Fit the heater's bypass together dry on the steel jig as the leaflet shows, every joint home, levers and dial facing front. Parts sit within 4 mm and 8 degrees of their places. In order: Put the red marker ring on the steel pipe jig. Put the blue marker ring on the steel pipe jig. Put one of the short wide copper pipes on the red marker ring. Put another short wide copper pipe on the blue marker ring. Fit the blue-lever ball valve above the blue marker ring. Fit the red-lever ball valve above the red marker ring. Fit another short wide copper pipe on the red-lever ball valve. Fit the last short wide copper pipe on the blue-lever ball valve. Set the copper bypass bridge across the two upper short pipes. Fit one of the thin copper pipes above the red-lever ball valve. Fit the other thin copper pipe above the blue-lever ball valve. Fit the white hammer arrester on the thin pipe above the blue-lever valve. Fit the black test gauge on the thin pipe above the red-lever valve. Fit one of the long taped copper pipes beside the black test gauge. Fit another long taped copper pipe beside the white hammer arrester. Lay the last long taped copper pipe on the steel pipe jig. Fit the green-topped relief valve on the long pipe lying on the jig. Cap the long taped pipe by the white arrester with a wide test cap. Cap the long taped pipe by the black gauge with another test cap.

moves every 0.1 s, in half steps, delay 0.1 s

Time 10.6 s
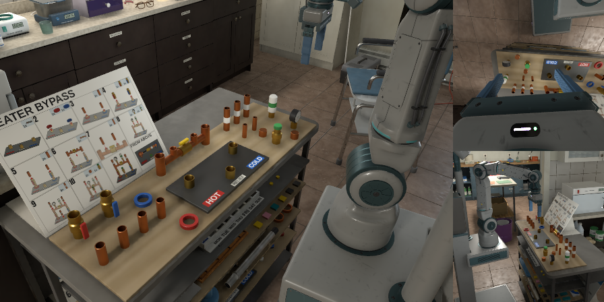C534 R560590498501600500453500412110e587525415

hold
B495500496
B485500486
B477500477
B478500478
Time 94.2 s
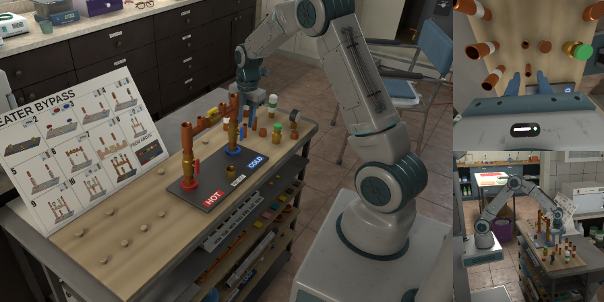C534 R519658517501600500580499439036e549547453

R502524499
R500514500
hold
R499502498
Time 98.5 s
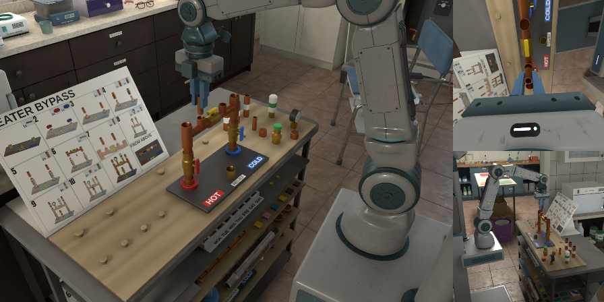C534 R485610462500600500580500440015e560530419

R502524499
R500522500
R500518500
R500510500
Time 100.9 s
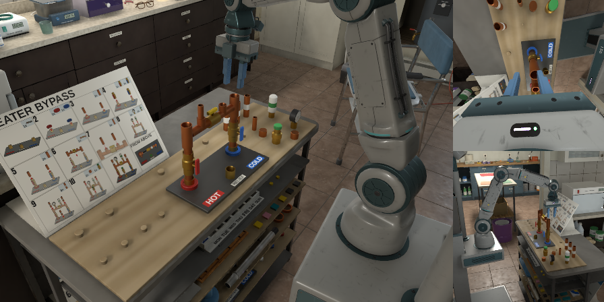C534 R510614501495599491580499440036e560534434

R539570564497500503500
R538582562
R540586561497502503500
R538588562
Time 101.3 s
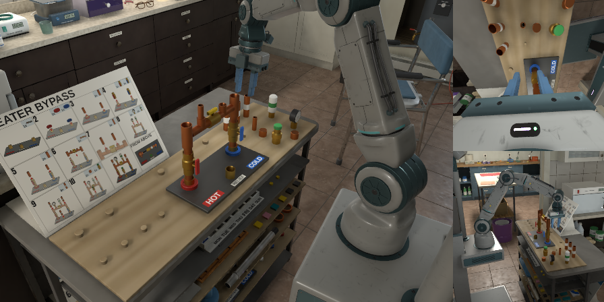C534 R517627512493599489580499440036e558538442

R538588562496500502500
R537584558496500502500
R535578553497500503500
R523562536
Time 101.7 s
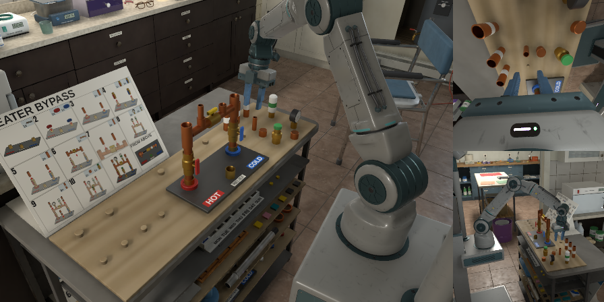C534 R525645525491599486580498440036e556547456

R512544519
R504522505
hold
R500500500
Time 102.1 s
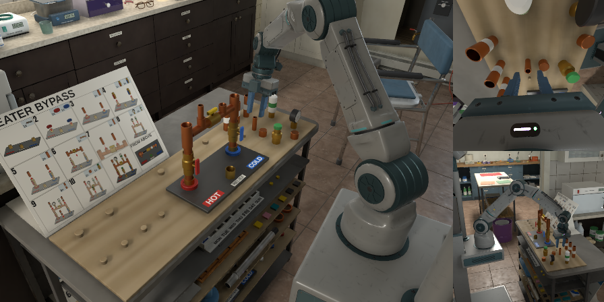C534 R528653528490599486580499440036e556552463

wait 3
R499514498
R499530498
R500540500
R500536500
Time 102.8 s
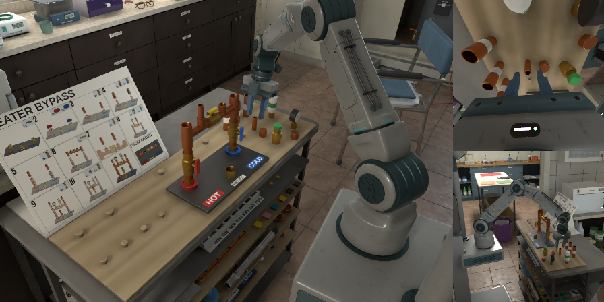C534 R528656528491599486580499440036e555553464

R499526498
R499514498
R500506500
hold
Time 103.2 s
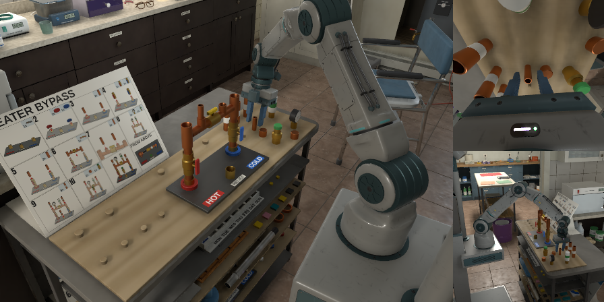C534 R528662528491599486580499440036e555555466

hold
R498498501500500500464
hold
R500500500
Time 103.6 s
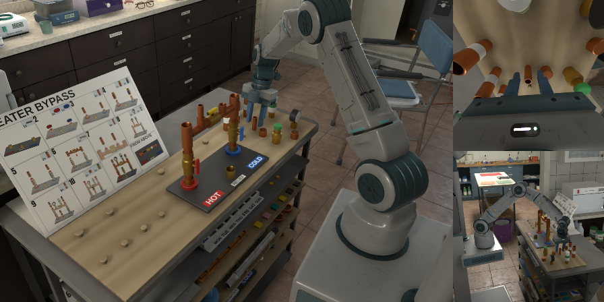C534 R528662528490599486580499440025e555555466

hold
hold
hold
R500482500
R498464496
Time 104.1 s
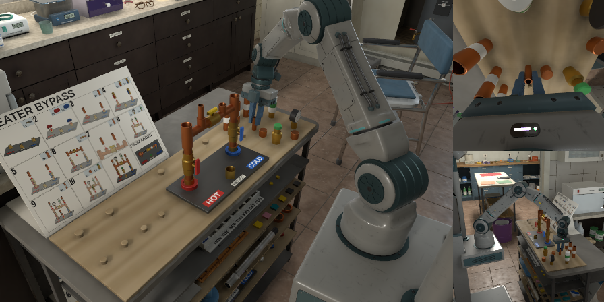C534 R527662528490599486580499440015e555555466

R491440484
R483424470e501462454
R476412458
R471408451
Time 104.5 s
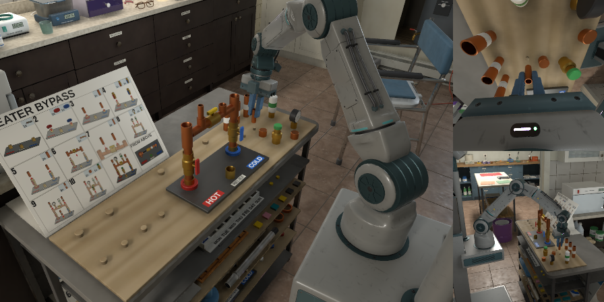C534 R525649524490599486580499440015e556547457

R470406448
R469406446
R470406448
R471408449
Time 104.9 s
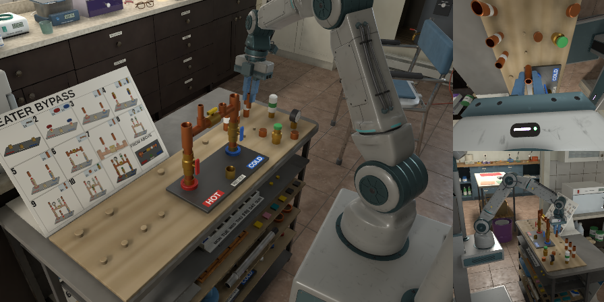C534 R519629513490599486580499440015e559539445

R470408448
R470412448
R471428449
R471448449
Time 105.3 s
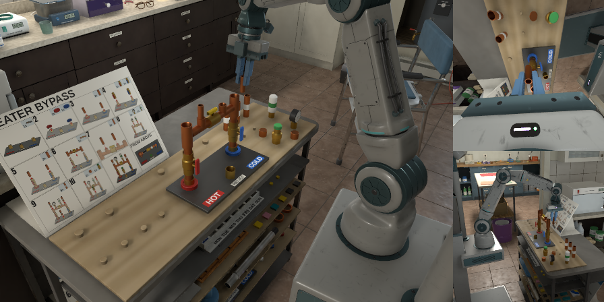C534 R513612504490599487580499440015e562534437

R463474437
R455490423
R454500419
R460504428
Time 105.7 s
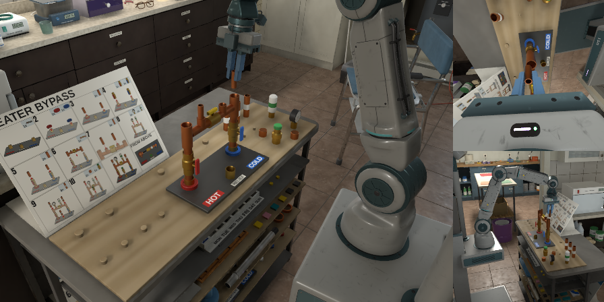C534 R504605489491599486580499440015e564531428

R471512451
R485518474
R494516490
hold
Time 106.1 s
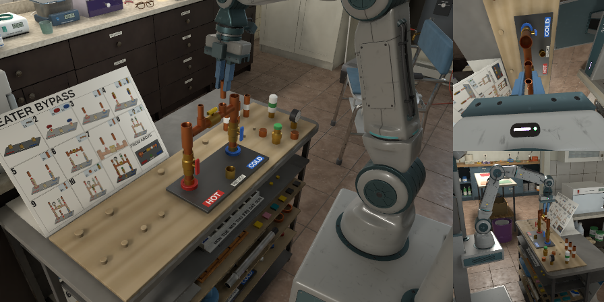C534 R499607480491599486580499440015e564530425

hold
hold
R501510502
R501520502
R501526502
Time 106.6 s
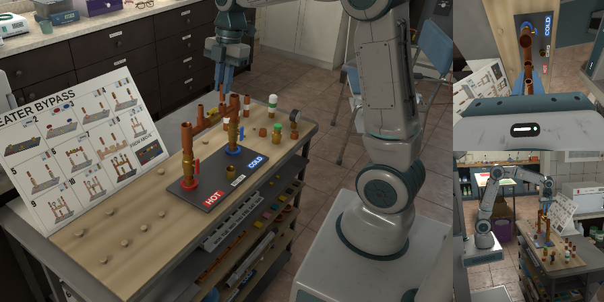C534 R499609479490599486580499440015e564530426

R503524501
R502522499
R500518500
R500510500
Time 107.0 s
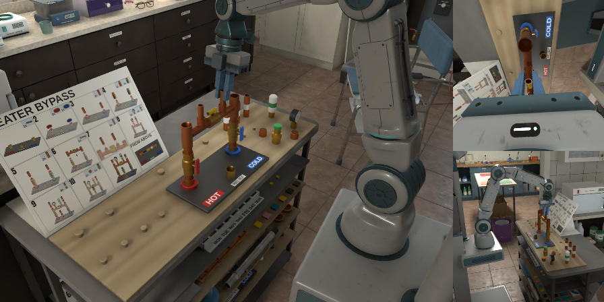C534 R499615480491599486580499440015e563531427

hold
R500502500
hold
R500502500499500498513
hold
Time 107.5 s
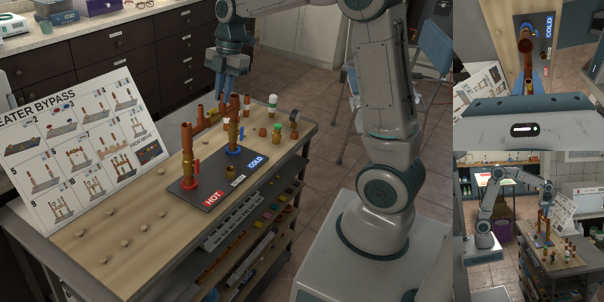C534 R499615480490599486580499440015e563531427

hold
hold
R500496500
R501478502
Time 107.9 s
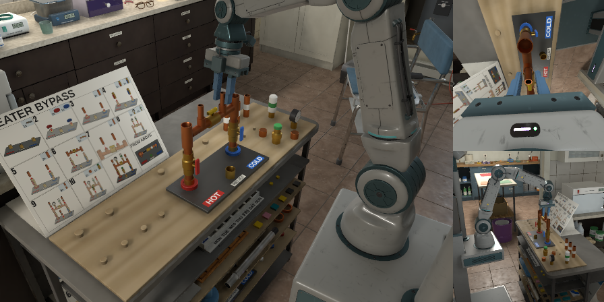C534 R499616480491599486580499440028e563531427

R501460502
R506458510
R513472521
R526494541502500499500
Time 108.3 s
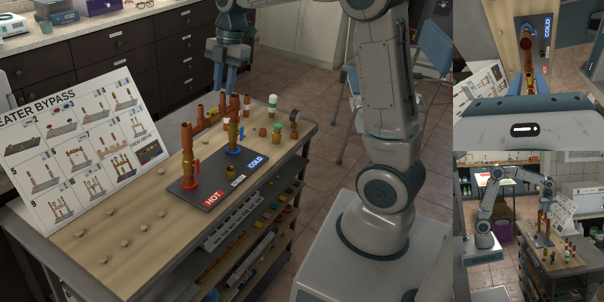C534 R500608481491599486580499440028e564530426

R538510560504500498520
R549522577505500496500
R555528586505500496500
R556532589505500496500e484516539
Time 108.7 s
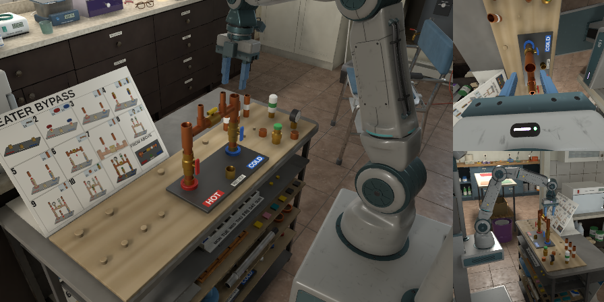C534 R510612497493599489580499440048e563532433

R558534589505500496500
R555536588505500496500
R556540589507500497500
R555542588507500497500
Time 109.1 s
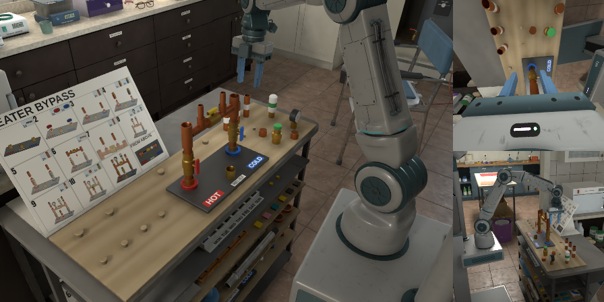C534 R520618513496600491580498440048e560536440

R554544584505500496500
R554546584505500496500
R554550584506500498500
R553552582506500498500
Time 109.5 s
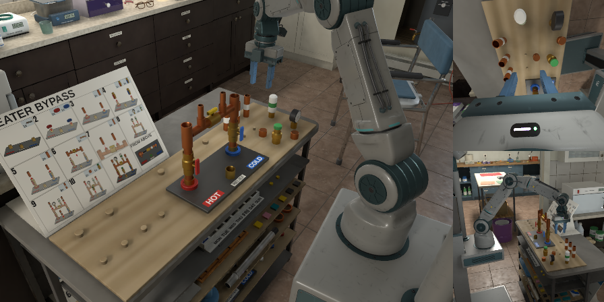C534 R533629533498600495580499440048e559544455

R551552581507500497500
R548552575
R543548567505500496500
R530542546
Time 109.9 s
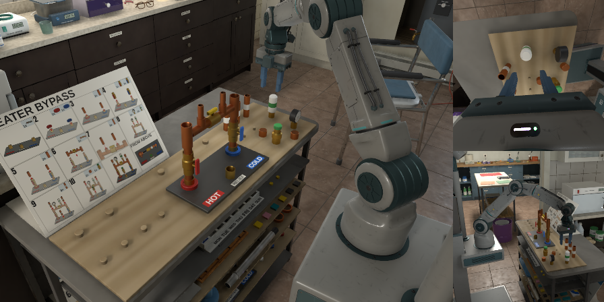C534 R543640548500600498580499440048e560553467

R514534523
R505520507
hold
hold
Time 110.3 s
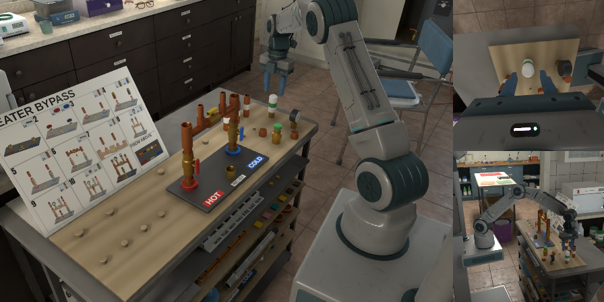C534 R545645552501600499580499440048e560556470

hold
hold
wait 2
R500520500
R500540500e490512506
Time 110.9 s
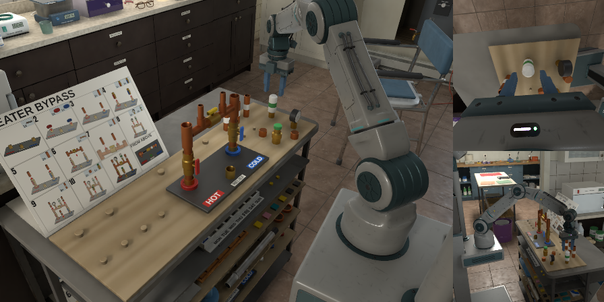C534 R545645552501600499580499440048e560556470

R500554500500502500500e489516509
R500552500e491516510
R502538499
R503522501
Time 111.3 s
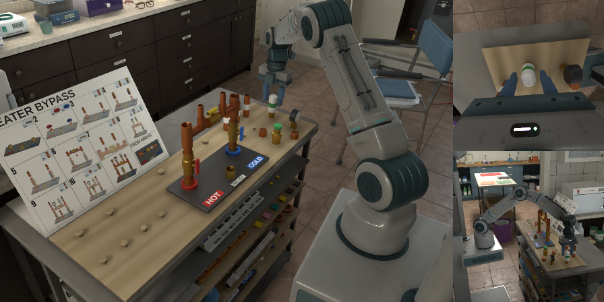C534 R545656551501600499579499439048e558560473

R500508500
hold
hold
R500498500500500500460
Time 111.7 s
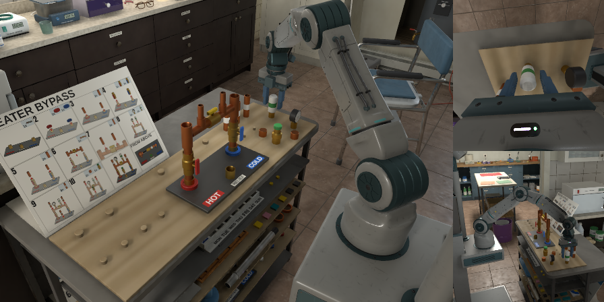C534 R545657551501600499580499439048e558560473

R500498500500500500460
R500500500500500500463
R500500500
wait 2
R500484500
R498466496
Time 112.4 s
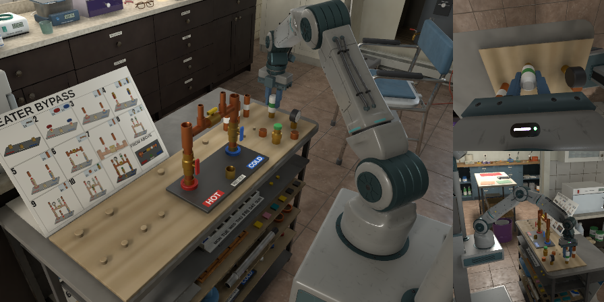C534 R545657551501600499580499439028e558560473

R491450484
R482442471
R469436452
R460432439
